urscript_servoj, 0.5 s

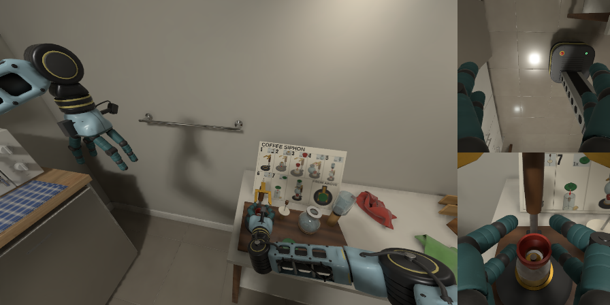R joints 63 20 -108 94 -13 -78 -160, 564 -35 906, 94 -1 -34, -1 -100 0, 32, tips 19 -24 131, 19 24 131, -19 26 131, -19 -26 131. L joints 159 70 -135 97 113 -109 112, 403 407 1230, 0 0 -100, 0 -100 0, 112, tips 19 66 131, 19 -66 131, -19 -66 131, -19 66 131. Torso joints 755. Base. Camera 141 19 1474, 81 16 -56, 20 -98 0
servoj([1.0966, 0.3509, -1.8820, 1.6437, -0.2303, -1.3587, -2.7909]) # right
rq_move(183) # right
set_thumb([0.019, -0.024, 0.131]) # right
set_index([0.019, 0.024, 0.131]) # right
set_middle([-0.019, 0.026, 0.131]) # right
set_ring([-0.019, -0.026, 0.131]) # right
servoj([2.7835, 1.2251, -2.3564, 1.6925, 1.9638, -1.9104, 1.9536]) # left
rq_move(0) # left
set_thumb([0.019, 0.066, 0.131]) # left
set_index([0.019, -0.066, 0.131]) # left
set_middle([-0.019, -0.066, 0.131]) # left
set_ring([-0.019, 0.066, 0.131]) # left
set_torso([0.755])
set_base([0.000, 0.000, 0.0000])

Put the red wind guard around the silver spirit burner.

servoj([1.0793, 0.3396, -1.8913, 1.6130, -0.2472, -1.3462, -2.7736]) # right
set_thumb([0.019, -0.023, 0.131]) # right
set_index([0.019, 0.024, 0.132]) # right
set_middle([-0.019, 0.002, 0.123]) # right
set_ring([-0.019, -0.002, 0.123]) # right
set_base([0.000, 0.000, -0.0001])
